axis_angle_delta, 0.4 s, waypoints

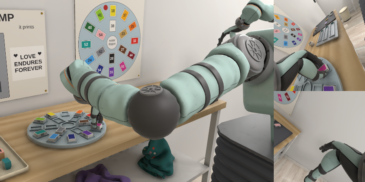R 506 -268 1009, 0 0 -100, 100 0 0, 81, tips 13 -10 103, 18 89 104, 3 90 105. L 359 471 836, 4 -3 -100, -72 70 -5, 14, tips 13 -25 104, 19 -51 106, 4 -53 105. Base. Camera -345 805 1199, 79 -53 -31, -55 -84 5

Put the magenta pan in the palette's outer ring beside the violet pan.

right position: 0.0 0.0 0.0; rotation: 0.97 0.26 -0.02 0.1
left position: 0.0 -0.2 -0.1; rotation: -0.22 0.57 0.79 1.6; gripper: 0.0; thumb: 0.3 -1.8 -0.6; index: -0.2 1.2 -0.4; middle: 0.0 0.5 -0.2
base: 0.0 0.0 0.0
